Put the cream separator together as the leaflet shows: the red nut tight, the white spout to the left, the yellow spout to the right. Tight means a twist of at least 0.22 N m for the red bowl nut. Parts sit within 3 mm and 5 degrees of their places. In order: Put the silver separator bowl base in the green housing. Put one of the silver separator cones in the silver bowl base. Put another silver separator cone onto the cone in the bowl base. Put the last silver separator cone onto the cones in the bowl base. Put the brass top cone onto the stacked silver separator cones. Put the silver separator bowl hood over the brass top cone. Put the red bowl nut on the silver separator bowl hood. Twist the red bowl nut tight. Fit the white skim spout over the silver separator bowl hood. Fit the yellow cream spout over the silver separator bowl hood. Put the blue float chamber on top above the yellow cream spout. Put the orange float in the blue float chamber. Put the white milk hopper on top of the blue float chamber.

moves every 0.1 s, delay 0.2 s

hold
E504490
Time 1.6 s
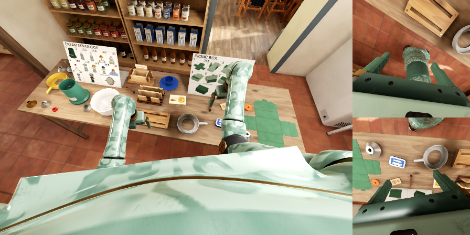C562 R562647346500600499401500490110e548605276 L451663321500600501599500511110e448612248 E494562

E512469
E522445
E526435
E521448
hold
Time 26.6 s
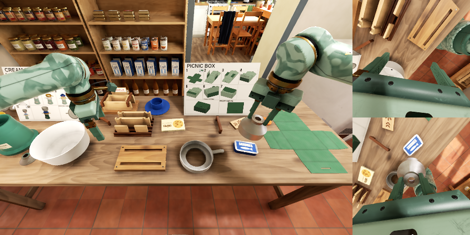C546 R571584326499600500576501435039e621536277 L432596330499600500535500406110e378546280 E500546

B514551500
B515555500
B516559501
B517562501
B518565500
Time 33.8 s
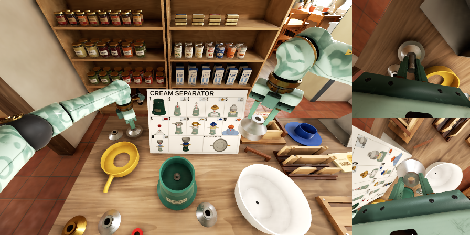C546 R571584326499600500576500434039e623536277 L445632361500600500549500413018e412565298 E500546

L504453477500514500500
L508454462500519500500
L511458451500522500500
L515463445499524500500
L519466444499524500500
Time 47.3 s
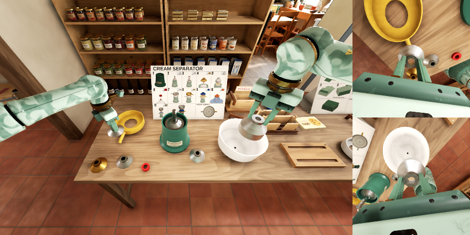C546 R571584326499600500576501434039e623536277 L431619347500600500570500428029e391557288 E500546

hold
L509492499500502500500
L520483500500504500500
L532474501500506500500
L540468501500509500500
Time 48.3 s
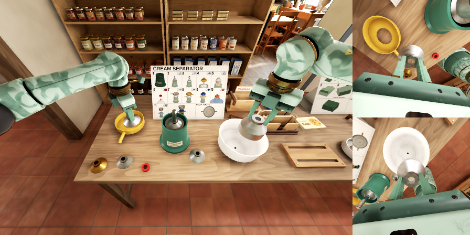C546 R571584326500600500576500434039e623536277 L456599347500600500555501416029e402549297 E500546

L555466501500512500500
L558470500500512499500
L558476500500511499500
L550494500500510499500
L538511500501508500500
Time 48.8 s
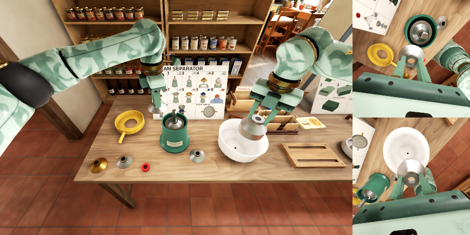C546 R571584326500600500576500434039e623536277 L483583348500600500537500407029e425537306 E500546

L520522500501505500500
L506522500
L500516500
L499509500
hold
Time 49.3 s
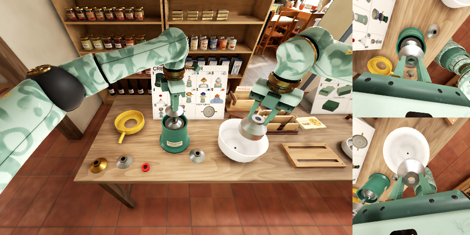C546 R571584326499600500576500435039e623536277 L500588348499600500526500403029e441540307 E500546

hold
hold
L500500499
L500502500
L500503500
L500504499
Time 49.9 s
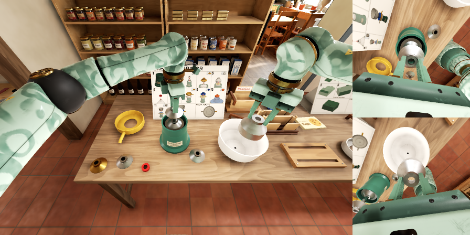C546 R571584326499600500576500434039e623536277 L500590348500600500526500403029e440542307 E500546

L500506499
L500510499
L500516500
L500522499
L499526499
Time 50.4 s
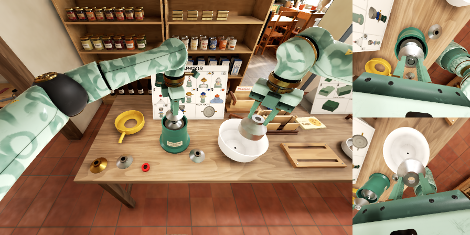C546 R571584326499600500576500434039e623536277 L500593348500600500526500403029e440544307 E500546

L500525499
L500520499
L500513499
L500507500
L500503500
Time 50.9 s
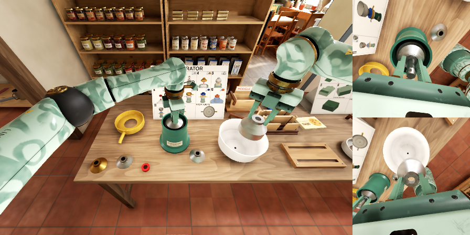C546 R571584326499600500576500434039e623536277 L500606348500600500526500403029e441552307 E500546

hold
hold
L500500500
hold
hold
hold
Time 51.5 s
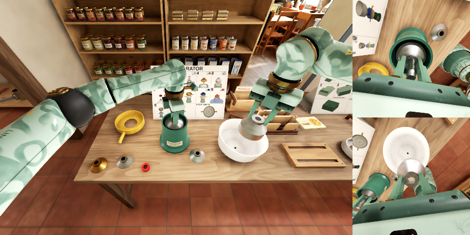C546 R571584326499600500576500434039e623536277 L500607349500600500526500403029e441552307 E500546

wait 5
L500499499500500500526
hold
hold
hold
L500494500
L499485499
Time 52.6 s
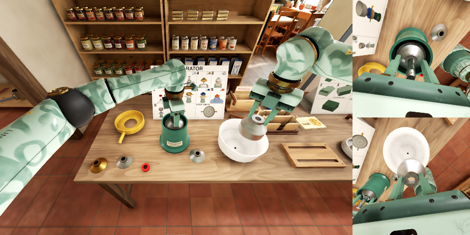C546 R571584326499600500576500434039e623536277 L500607348500600500526500403055e441552307 E500546

L499470499
L499456499
L489460494500499500500
L468480484500496500500
L452503477499494500500
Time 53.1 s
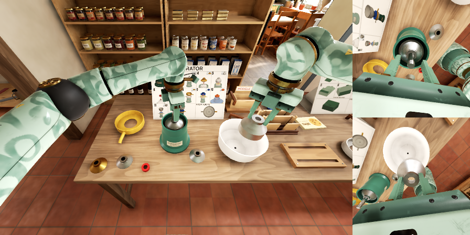C546 R571584326499600500576500434039e623536277 L500596348500600500526500403055e440545307 E500546

L447518474499494499500
L447528473499494500500
L448533473499494500500
L449535474499494500500
L451536475499494500500
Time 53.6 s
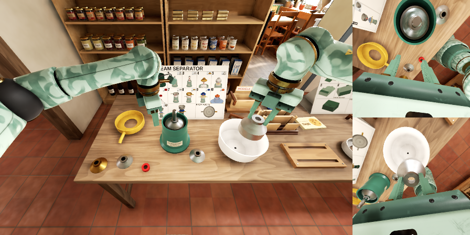C546 R571584326499600500576500435039e623536277 L478597338501600501534501406055e414546303 E500546

L452539475499494501500
L454541476499494501500
L459541479499494500500
L467539483499494500500
L477534487500496500500
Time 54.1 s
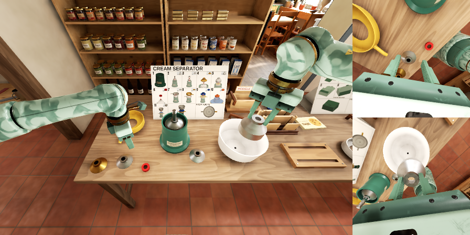C546 R571584326499600500576501434039e623536277 L452616325500600501544500410055e391556287 E500546

L488528493
L496519497
L499511499
L500505500
hold
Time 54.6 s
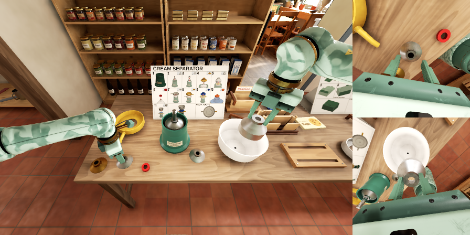C546 R571584326499600500576500434039e623536277 L442633320501600500550500413055e384564279 E500546

hold
hold
L500502500500499501500
L500505500
L500509500
L500512500
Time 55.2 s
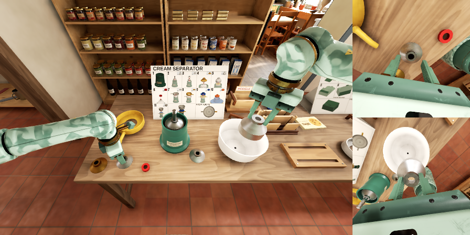C546 R571584326499600500576500434039e623536277 L442635320500600500550500413055e385564279 E500546

L500513499
L500512499
L500509499
L500506500
hold
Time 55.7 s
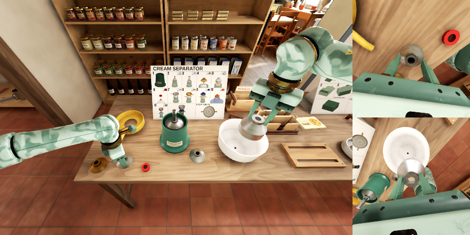C546 R571584326499600500576500435039e623536277 L442641320500600500550500414055e386567279 E500546

hold
hold
L499499499500500500460
L499500499500500500460
L500501499500500500460
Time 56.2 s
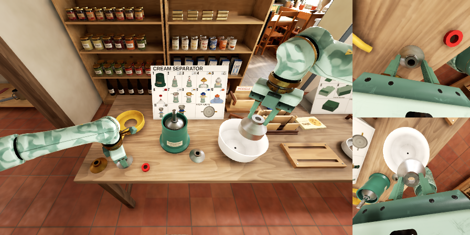C546 R571584326499600500576500434039e623536277 L442642320500600500550500413055e386568279 E500546

hold
L500497499
L500485499
L503469501500501500500
L510455504500502500500
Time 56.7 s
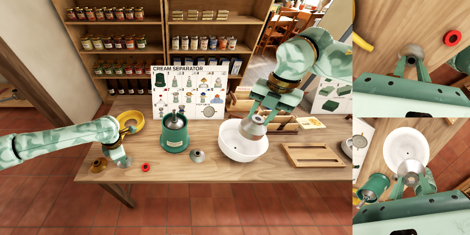C546 R571584326499600500576500434039e623536277 L442641320500600500550500413029e386568279 E500546

L519447509499504500500
L528445514499505501500
L535446517499506501500
L540448519500506500500
L542451520500505500500
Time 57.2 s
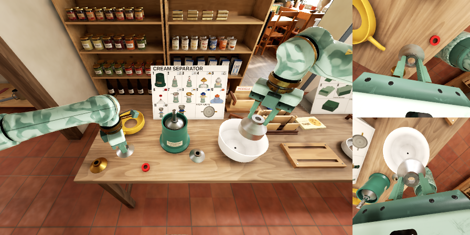C546 R571584326500600500576500434039e623536277 L449619324500600500546500411029e389557285 E500546

L544454522500505500500
L546457522500506500500
L548460523501506499500
L550464524501505499500
L552468525501505500500
